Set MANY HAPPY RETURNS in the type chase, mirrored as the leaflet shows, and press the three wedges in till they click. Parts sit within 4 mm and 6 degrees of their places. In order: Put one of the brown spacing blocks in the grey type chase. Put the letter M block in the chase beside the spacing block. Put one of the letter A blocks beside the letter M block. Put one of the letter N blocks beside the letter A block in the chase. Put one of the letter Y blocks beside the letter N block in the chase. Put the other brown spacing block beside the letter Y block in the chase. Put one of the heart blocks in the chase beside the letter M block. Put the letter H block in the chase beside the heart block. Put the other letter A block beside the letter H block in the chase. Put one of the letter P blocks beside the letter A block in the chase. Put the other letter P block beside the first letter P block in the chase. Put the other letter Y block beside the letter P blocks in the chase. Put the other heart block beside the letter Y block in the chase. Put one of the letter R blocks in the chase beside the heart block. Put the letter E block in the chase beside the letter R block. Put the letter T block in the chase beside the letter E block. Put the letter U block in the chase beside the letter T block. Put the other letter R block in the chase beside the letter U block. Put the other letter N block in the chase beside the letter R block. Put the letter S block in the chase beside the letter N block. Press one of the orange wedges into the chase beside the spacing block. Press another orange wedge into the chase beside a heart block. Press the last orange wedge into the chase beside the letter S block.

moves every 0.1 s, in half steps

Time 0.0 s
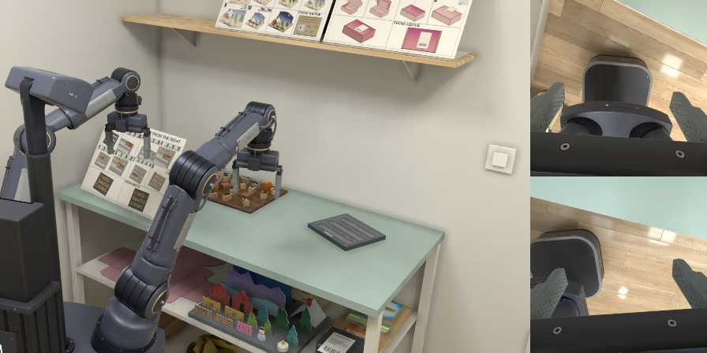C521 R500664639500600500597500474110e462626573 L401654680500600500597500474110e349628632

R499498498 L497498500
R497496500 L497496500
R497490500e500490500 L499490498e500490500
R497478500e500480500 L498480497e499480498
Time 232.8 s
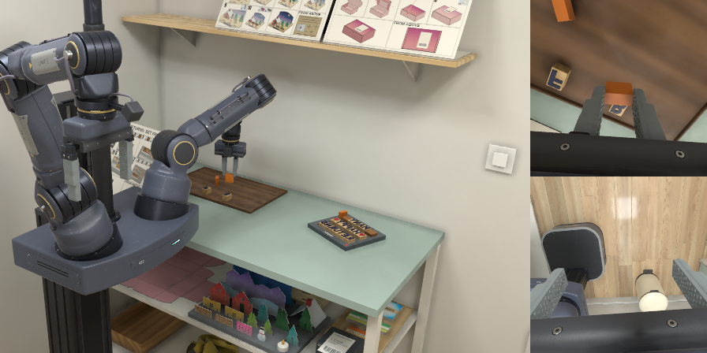C521 R432601488500600500448500414110e379562543 L479702771500600500598500482028e500605707

L618498429499472499500e546488419
L614498431500472500500e542494420
L616500429500470500500e539498420
L616500429500470500500e536504423
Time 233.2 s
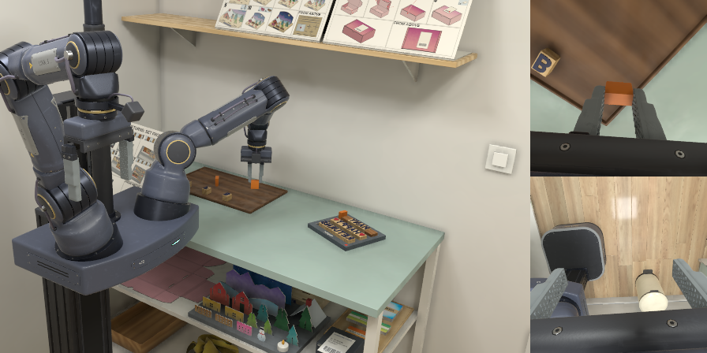C521 R432601488500600500448500414110e379562543 L503702757500600500600500503028e509604690

L615500432499472499500e532510427
L614498431499472499500e528514428
L617498431500472500500
L618498430500470500500
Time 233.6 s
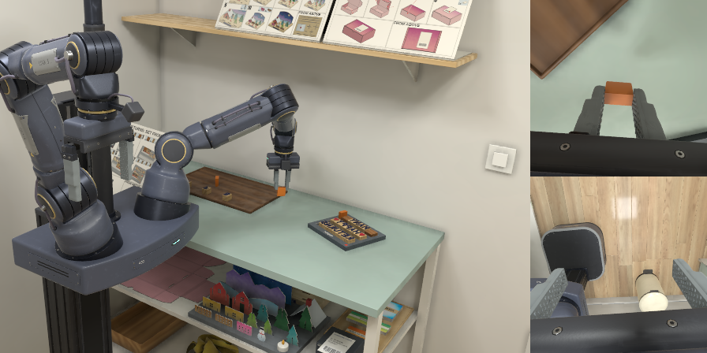C521 R432601488500600500448500414110e379562543 L527702742500600500597500522028e515606675

L614500431500470500500
L613498432500472497500e519532448
L615498432500472497500
L611500434499472499500
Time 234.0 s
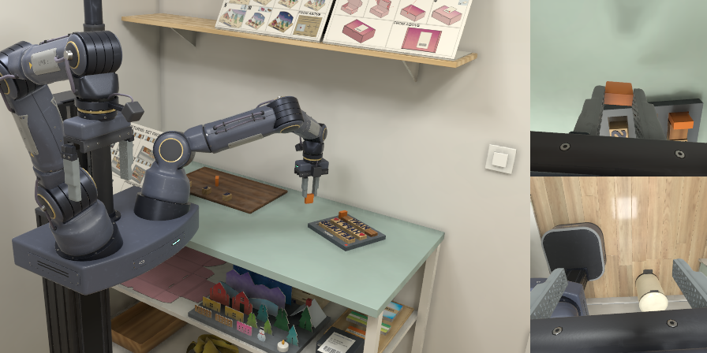C521 R432601488500600500448500414110e379562543 L551702728500600500591500542028e519613664

L591506445500476500500
L571514456500482500500
L544520474500488497500
L523520486
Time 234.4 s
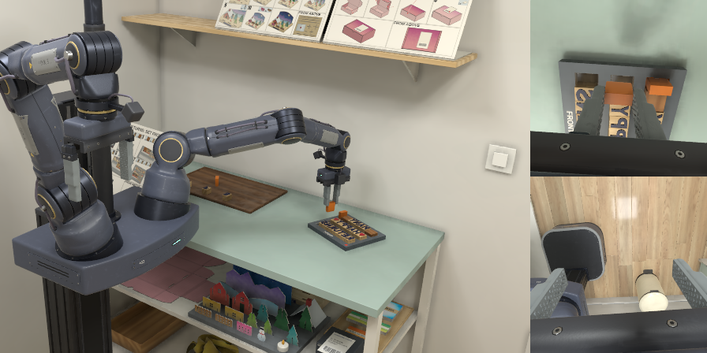C521 R432601488500600500448500414110e379562543 L567705719499600500584500554028e521619661

L509514494
L501506499500498500500
hold
hold
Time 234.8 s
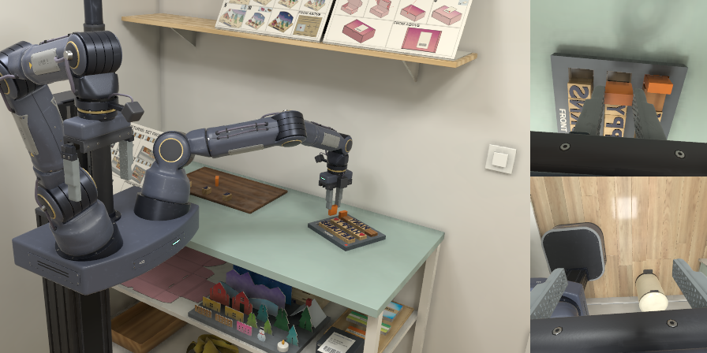C521 R432601488500600500448500414110e379562543 L568707718500600500584500555028e522621661

L497496500
hold
L497504500e503510497
L497516500
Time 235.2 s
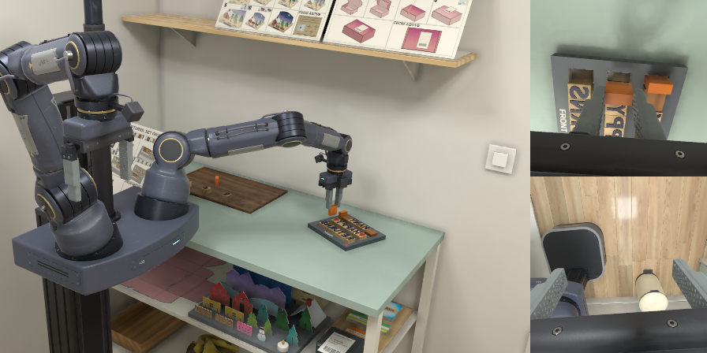C521 R432601488500600500448500414110e379562543 L568708718500600500584500555028e522621661

L497524500
L499526501
L499524501
L499520501
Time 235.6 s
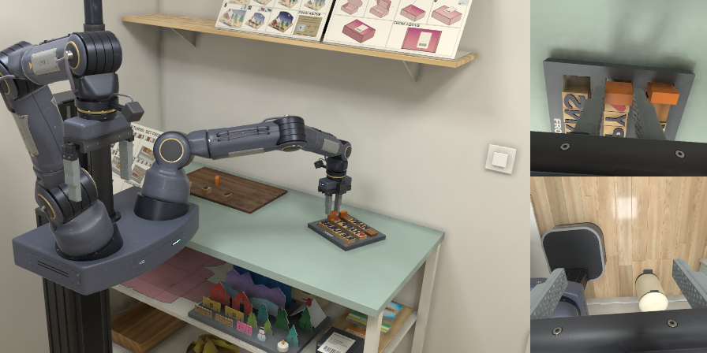C521 R432601488500600500448500414110e379562543 L568713718500600500584500555028e522625662

L497516500
L497514500
L497512500
L497512500
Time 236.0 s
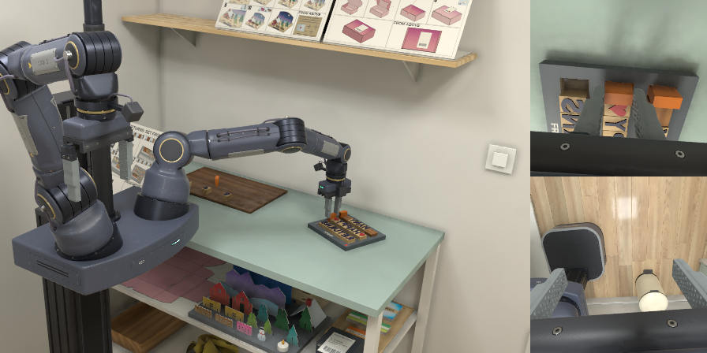C521 R432601488500600500448500414110e379562543 L568715718500600500584500555028e523626662

L497518500
L497522500
L497522500
hold
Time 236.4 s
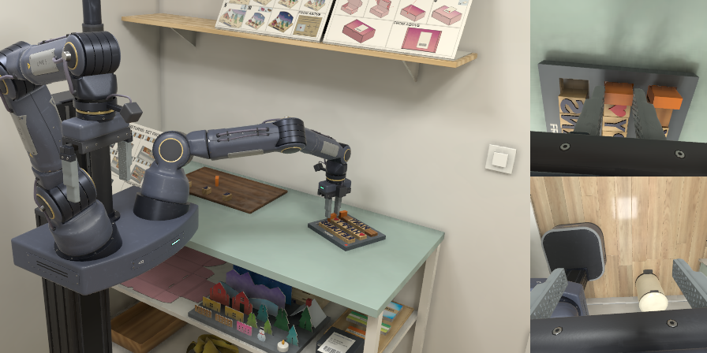C521 R431601488500600500448500414110e379562543 L568715718500600500584499555028e523627663

L497518500
L497510500
L497502500
L497498500
L497494500
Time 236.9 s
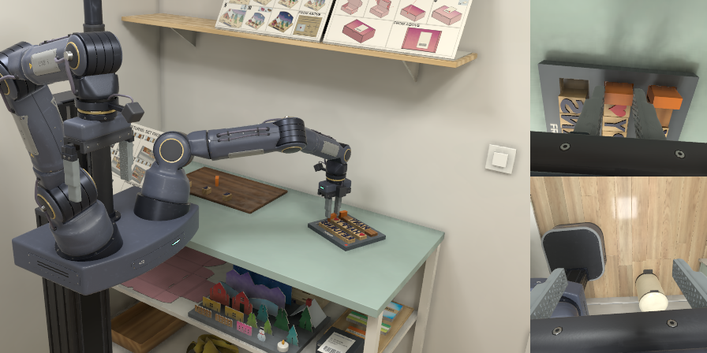C521 R432601488500600500448500414110e379562543 L568715718500600500584500555028e523626662

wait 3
L497496500
L497498500500500500510
hold
hold
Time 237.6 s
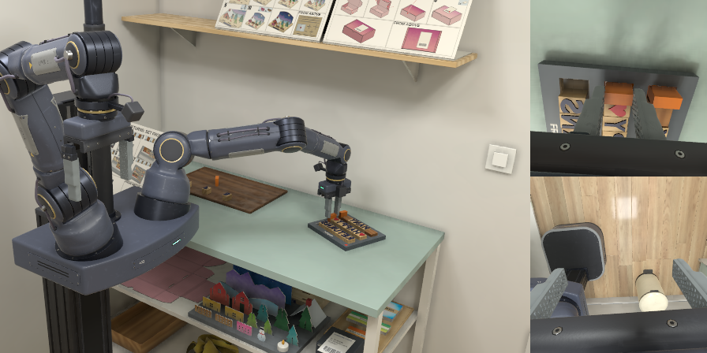C521 R432601488500600500448500414110e379562543 L568715718501600500584499555028e523626662

hold
hold
hold
L499498499
L499490499
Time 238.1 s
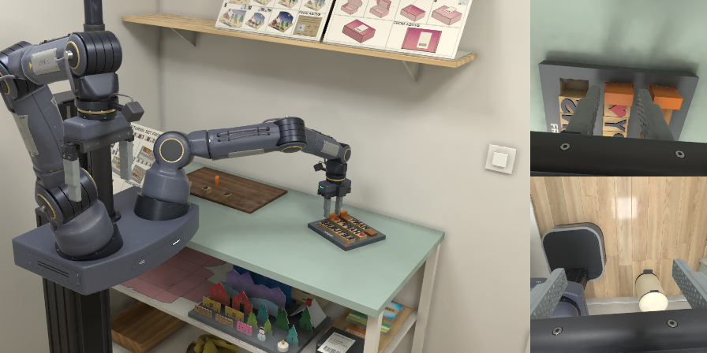C521 R432601488500600500448500414110e379562543 L568715718500600500584500555038e522626662

L497478500
L497464500e497486491
L496456501
L484464510500496500500
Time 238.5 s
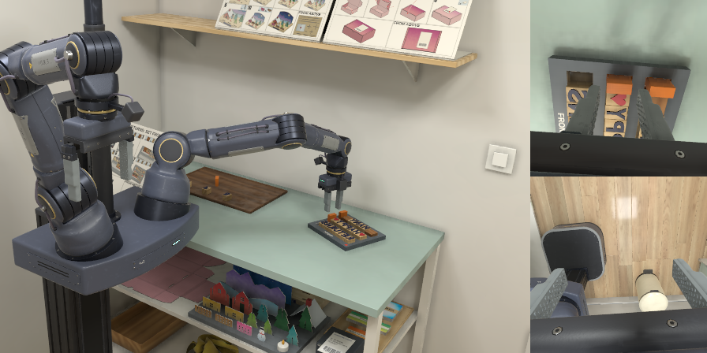C521 R432601488500600500448500414110e379562543 L568708718500600500584500555038e522623661

L466480525500490500500
L434492547500482500500
L407496568500476500500e494480525
L389498581500470500500e494484537
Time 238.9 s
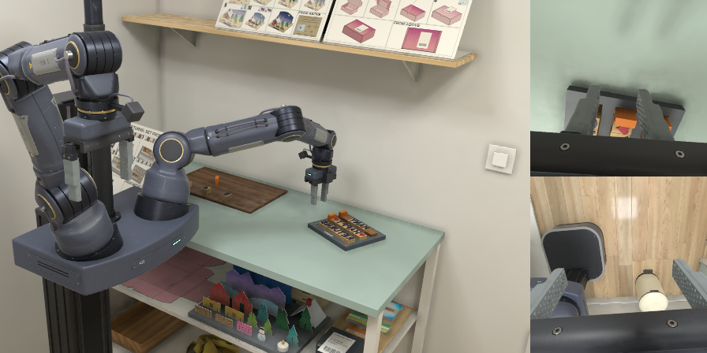C521 R432601488500600500448500414110e379562543 L553707729500600500575500566038e521618664

L381498587500468500500e492486547
L383498583500468500500e491490554
L383498583499468501500e488494562
L381498585500468500500e486500566
